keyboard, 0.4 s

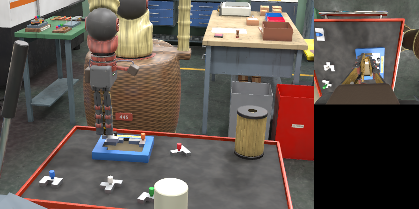R -135 481 1097, 0 100 -1, 13 1 99, 11. Camera 559, 0 35 94, 100 -1 0

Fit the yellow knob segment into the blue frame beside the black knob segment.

> f10 s1 x10
